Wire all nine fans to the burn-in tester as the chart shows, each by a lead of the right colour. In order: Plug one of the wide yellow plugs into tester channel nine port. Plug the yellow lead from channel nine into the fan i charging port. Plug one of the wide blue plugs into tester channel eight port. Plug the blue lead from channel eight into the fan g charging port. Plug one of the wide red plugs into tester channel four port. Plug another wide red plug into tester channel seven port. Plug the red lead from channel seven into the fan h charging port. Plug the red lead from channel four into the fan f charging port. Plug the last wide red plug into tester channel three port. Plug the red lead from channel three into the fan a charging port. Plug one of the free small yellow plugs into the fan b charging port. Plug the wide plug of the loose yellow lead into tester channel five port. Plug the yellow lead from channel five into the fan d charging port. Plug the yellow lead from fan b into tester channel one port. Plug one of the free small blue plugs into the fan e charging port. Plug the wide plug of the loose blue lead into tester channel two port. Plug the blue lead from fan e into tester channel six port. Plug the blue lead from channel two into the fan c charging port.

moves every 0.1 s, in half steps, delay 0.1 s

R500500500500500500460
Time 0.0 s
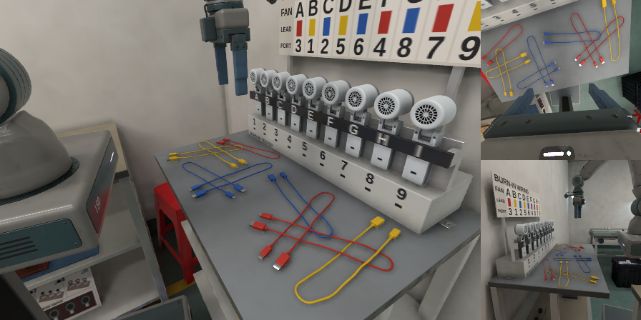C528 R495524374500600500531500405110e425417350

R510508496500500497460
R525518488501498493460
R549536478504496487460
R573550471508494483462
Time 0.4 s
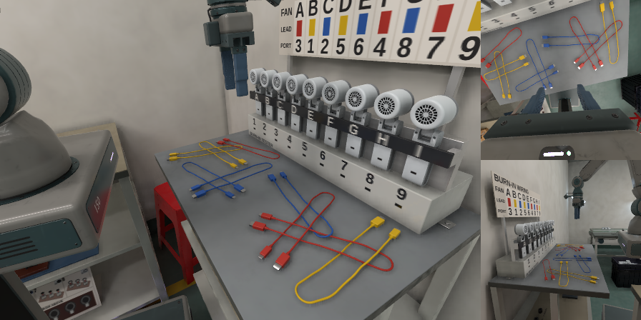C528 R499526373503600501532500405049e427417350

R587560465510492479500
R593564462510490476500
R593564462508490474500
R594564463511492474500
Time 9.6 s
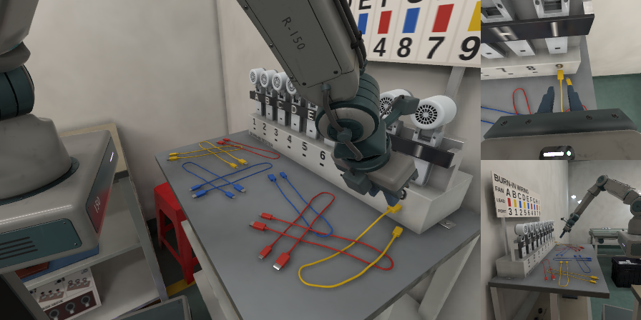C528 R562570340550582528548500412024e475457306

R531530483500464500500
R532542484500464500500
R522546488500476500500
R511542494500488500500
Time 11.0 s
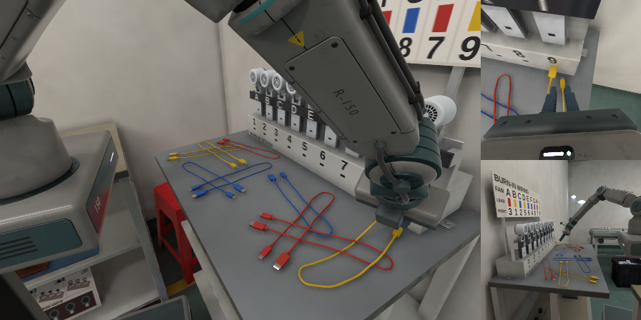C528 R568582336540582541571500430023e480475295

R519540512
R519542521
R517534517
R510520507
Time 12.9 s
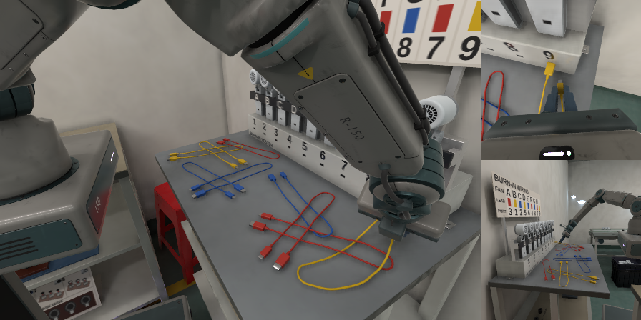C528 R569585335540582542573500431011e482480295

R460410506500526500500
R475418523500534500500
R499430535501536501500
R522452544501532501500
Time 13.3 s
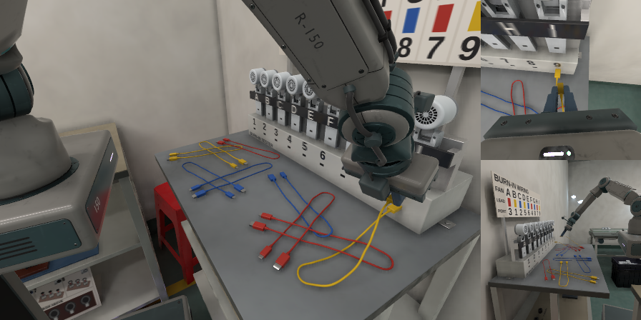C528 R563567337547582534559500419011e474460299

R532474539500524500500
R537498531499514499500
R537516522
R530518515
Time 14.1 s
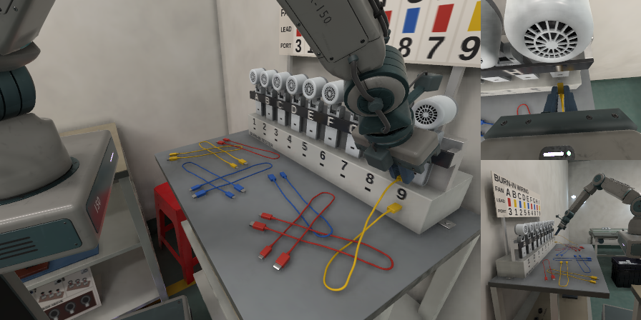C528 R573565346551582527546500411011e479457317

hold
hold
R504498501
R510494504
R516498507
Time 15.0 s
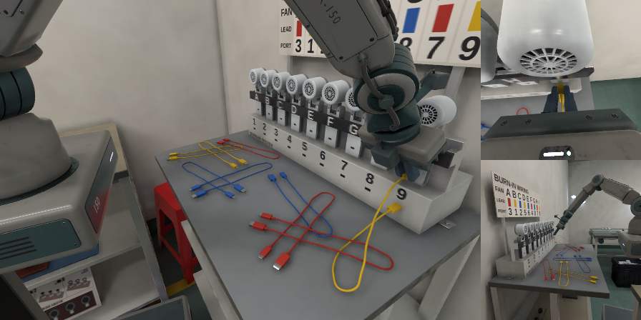C528 R576564348551582527547500412011e481458319

hold
hold
hold
R506498500
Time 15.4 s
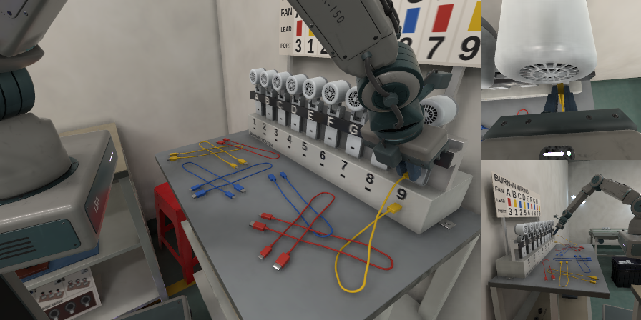C528 R577565348550582526547500412011e482459321

R497498497
R496498496
hold
hold
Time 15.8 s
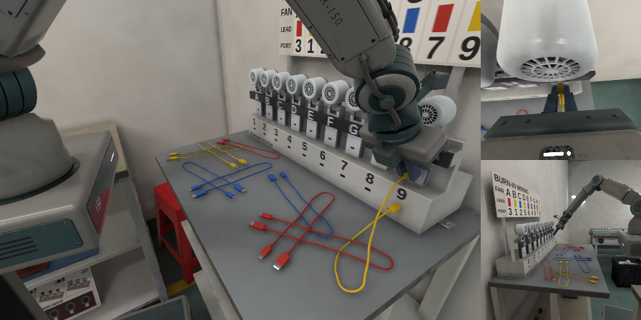C528 R577565348552581527546500411011e481458319

R497498500501500501511
R497498497
R497498497500500500500
hold
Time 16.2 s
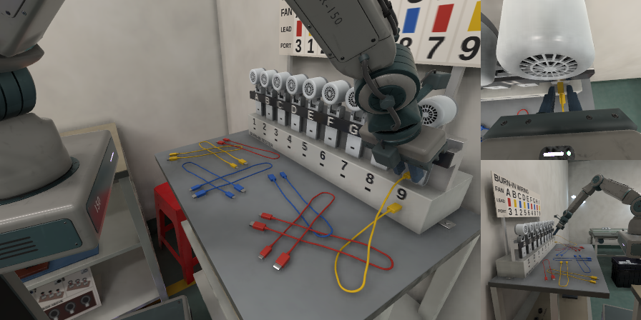C528 R577564348551582527546500411022e481458319

R493492499
R480480492
R460470481
R439470474500498500500
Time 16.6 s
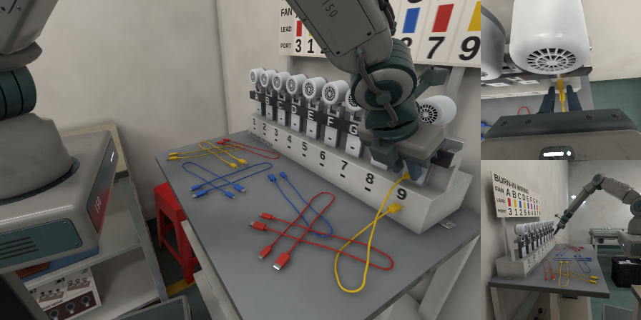C528 R574562347551582527546500411022e480456318

R426482490500486500500
R420498525500468500500
R420514559500452500504
R422522580501442501500
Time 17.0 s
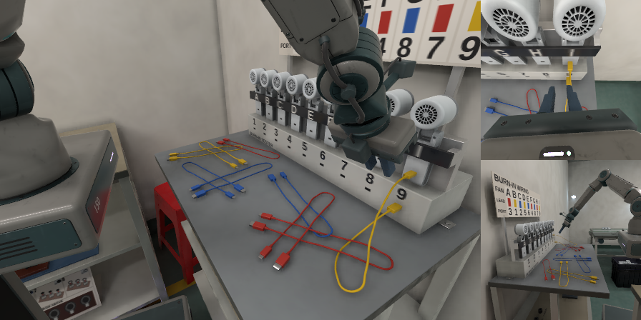C528 R559559347547581533558500419022e471450309

R426526587500438503500
R428528591499436501500
R428528591500436500500
R425528589501438501500e524532501
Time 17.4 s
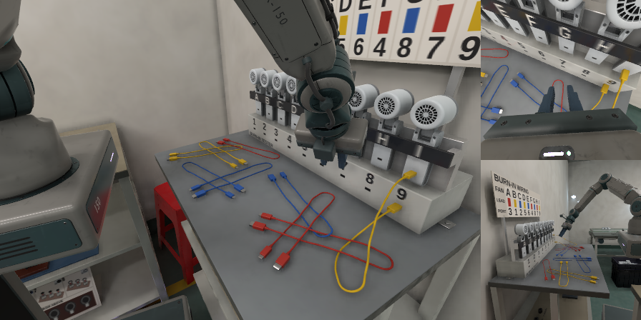C528 R544565365529582549587499450026e472454303

R426526584501438501500
R426526587500438500500
R428530586500438500500
R430534577500442500500
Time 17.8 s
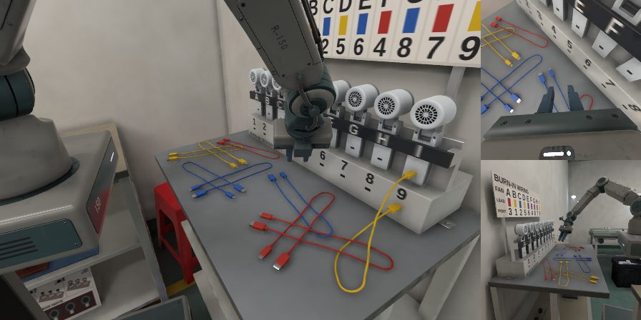C528 R529570382505582557600500491026e477461305

R443540564500452500500
R460544544500468500500
R478542523499482501500
R492530509
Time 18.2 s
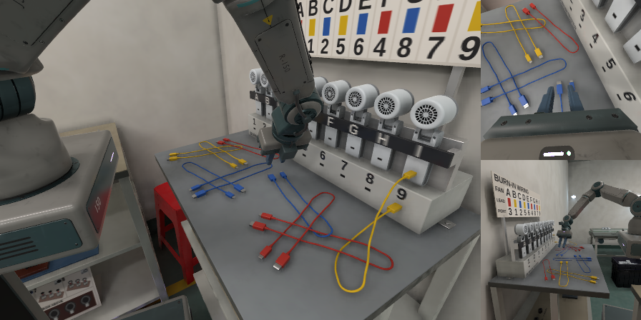C528 R519579394488582556598500521026e484469311

R499516501500498500500
hold
hold
hold
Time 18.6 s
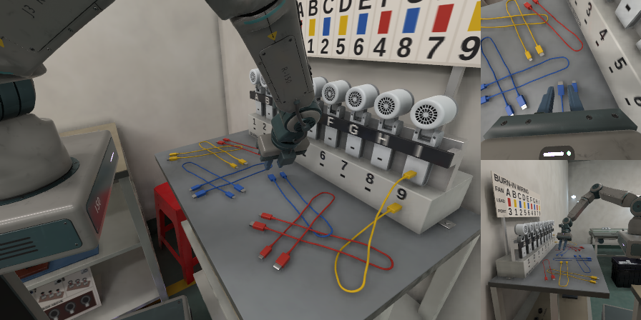C528 R518582394487582556597500523026e486472312

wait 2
R499512501
R497526503500498500500
R497538503
R497540500
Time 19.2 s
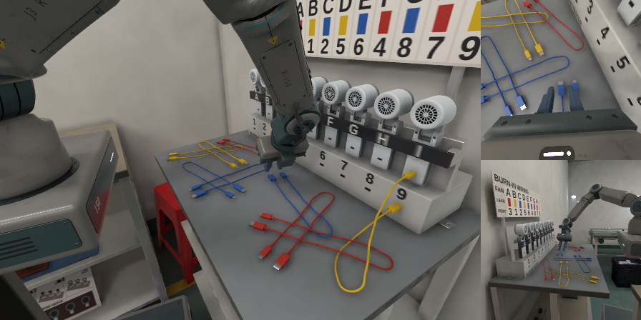C528 R518584395487582556597500523026e487474312

R497532500
R500522500
R501512501
R500508500
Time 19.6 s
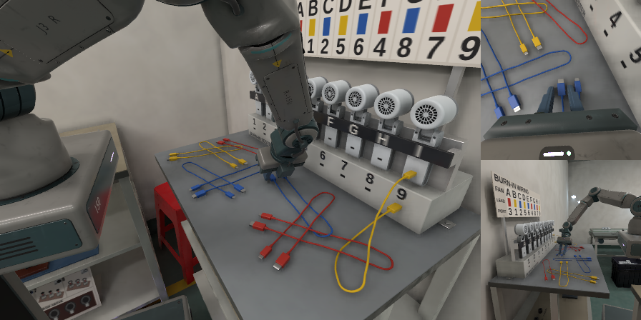C528 R517590395486582556597500524026e489479312

R500506500
R500506500
hold
hold
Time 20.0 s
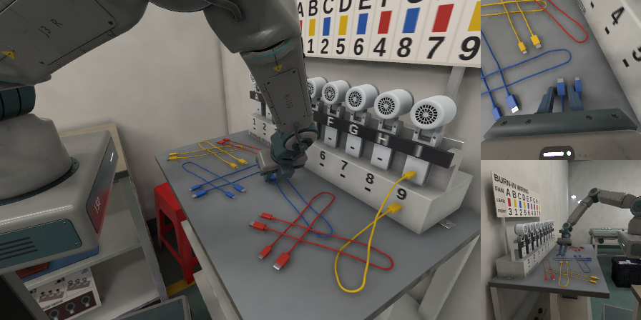C528 R517592395486582556597500524026e490479313

R500504500500500500474
hold
hold
hold
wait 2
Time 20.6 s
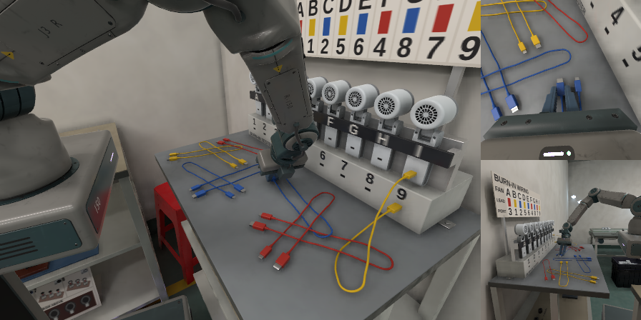C528 R517592395486582556597500524015e490480312

R500486500
R501466499
R507436493500506500500
R514422483500516500500
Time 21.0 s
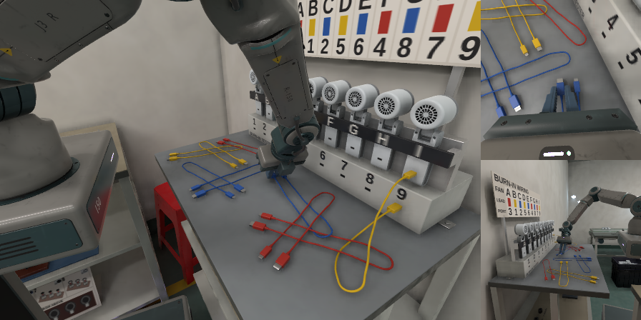C528 R518587394487582556597500523015e489477312

R533432466500536500500
R552456450500554500500
R563478438501564501500
R566488433500568500500
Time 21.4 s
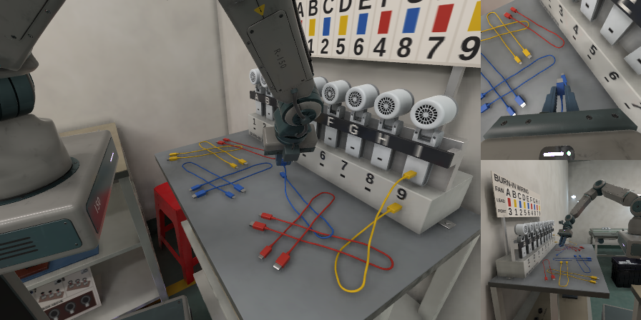C528 R525575387502582557600500496015e482466308

R567494428500570500500
R568494430500570500500
R567496428500570500500
R565496427499570499500
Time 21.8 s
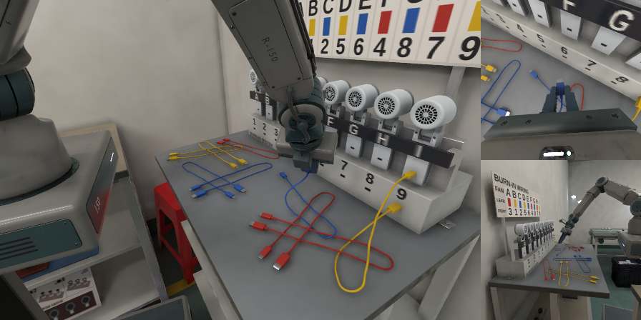C528 R539574373528582550586501450015e477460306

R563498430499568499500
R560504436499564499500
R552522453500550500500
R542538474500532500500
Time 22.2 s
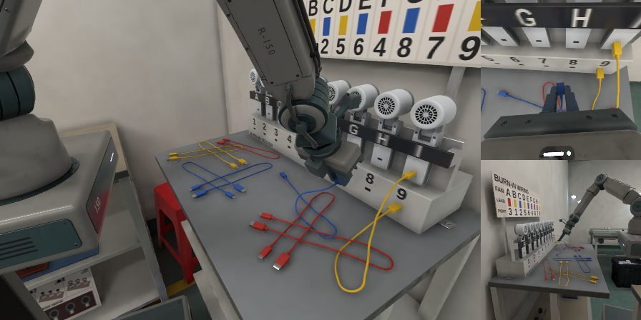C528 R552574359548582532555500416015e477456311

R535544495500514500500
R531536508
R523522511
R516510510
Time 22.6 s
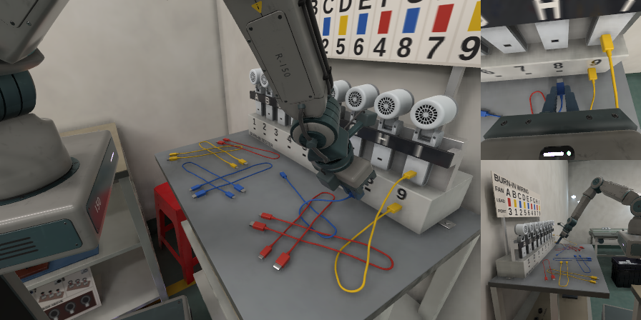C528 R559582358550582527547500412015e482462316

hold
hold
hold
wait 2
R504498501500502500500
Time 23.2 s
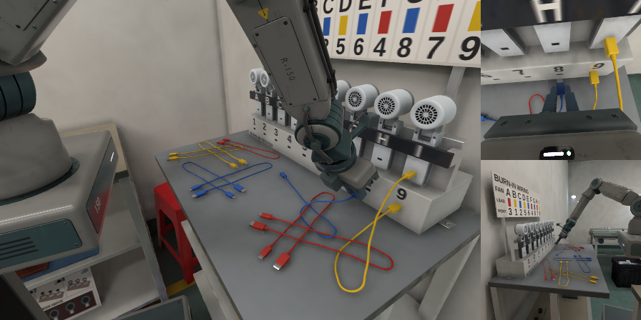C528 R560583359551582527547500412015e484464317

R509496503
R513498507
R517502508
R523504511
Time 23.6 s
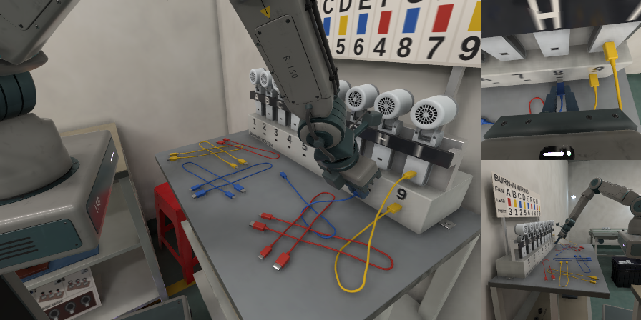C528 R562582360551582527546500411015e484464319

R527500515
R523500511
R520500508
hold
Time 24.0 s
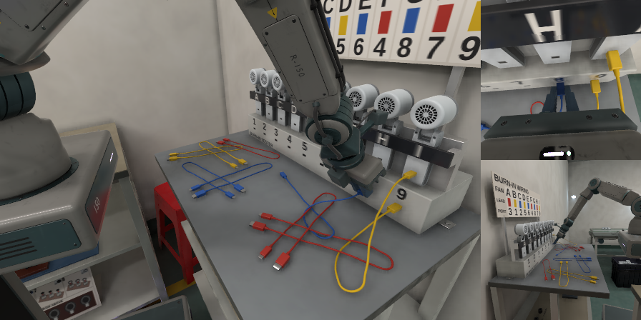C528 R564583361550583526546501411015e486465323

hold
R504500501
R497500497
hold
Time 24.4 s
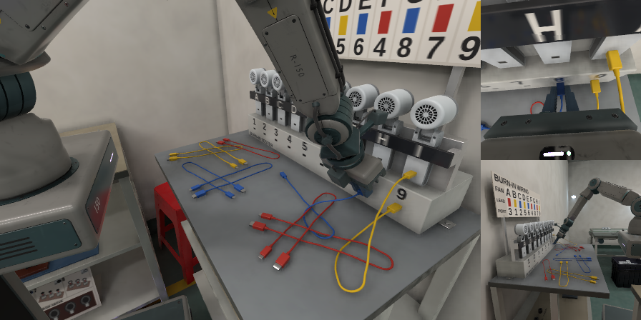C528 R564583361550582526546500411015e486464323

hold
hold
hold
R496498499
R494498497
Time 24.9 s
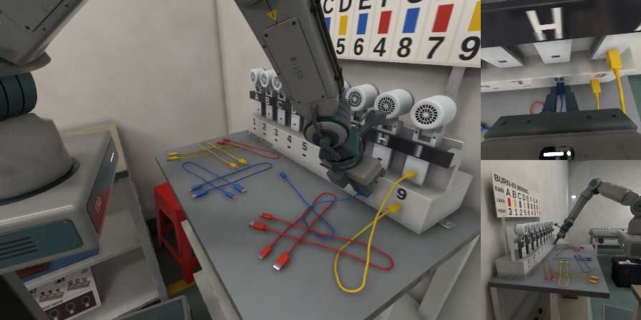C528 R564583361551582527546500411015e486465321

hold
hold
R494498497499500501511
hold
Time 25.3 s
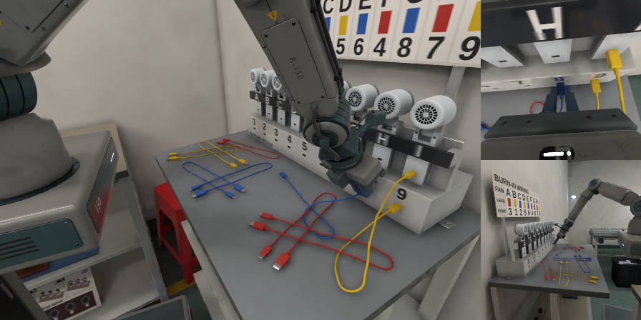C528 R564583361551582527546500411015e485465321

hold
hold
R494494497
R481478490
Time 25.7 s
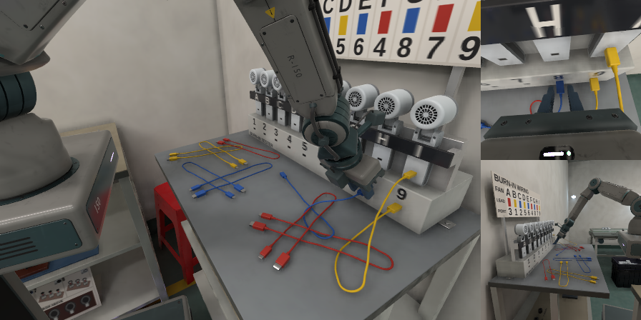C528 R563582360551582526546500411026e485464321

R464458482
R450440474501498499500
R440440489500486500500
R438454518500466500500
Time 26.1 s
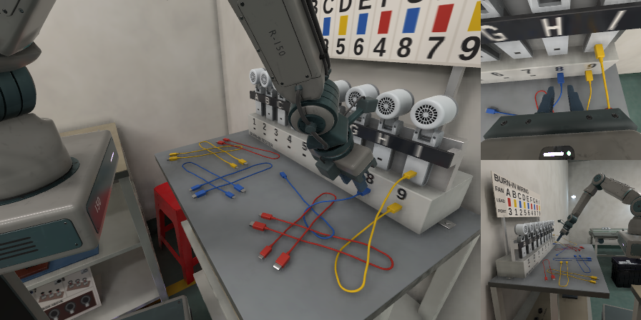C528 R556573357551582527547500412026e479457317

R441476552500446500496
R446496573500432500500
R449508584500426500500e515532476
R449514590501422501500e525540488
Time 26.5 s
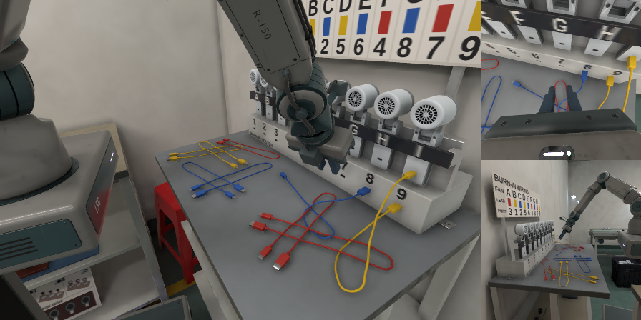C528 R544569367537582543576499436022e474454309

R450512591501422501500e530542498
R449514587500422500500
R449516581500424500500
R449522578500428500500
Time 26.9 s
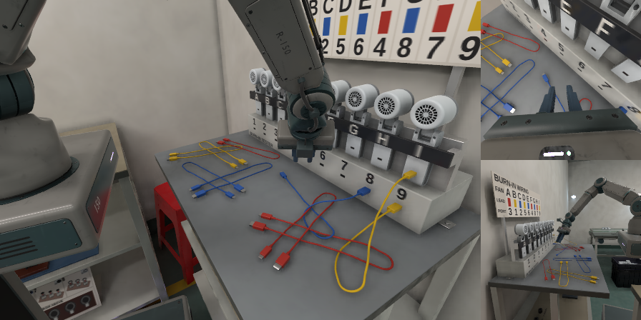C528 R534572385509582556599500484022e480462309

R458528566500440500500
R469538546500458500500
R485538524501476501500
R494530509
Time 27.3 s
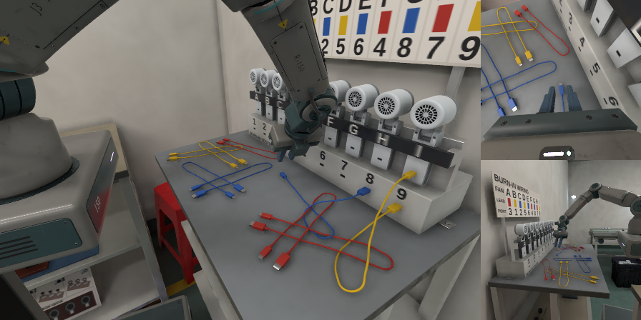C528 R526578397488582556598500522022e487471315

R499516501500498500500
hold
hold
hold
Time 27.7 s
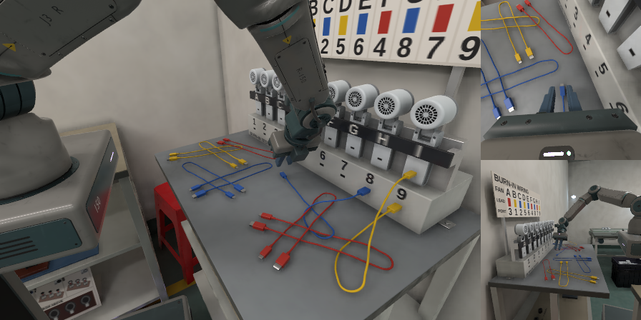C528 R525581397486582556597500524022e489475315

hold
R500500500
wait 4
R501500501
R503500503
hold
hold
hold
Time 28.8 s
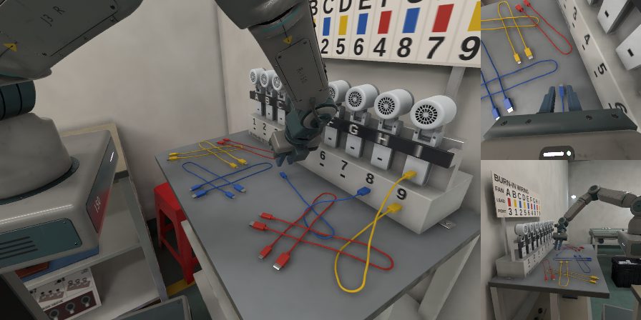C528 R526582398486582556597500524022e489475316

R500512500
R500526500500498500500
R501538501
R501540501
R500532500
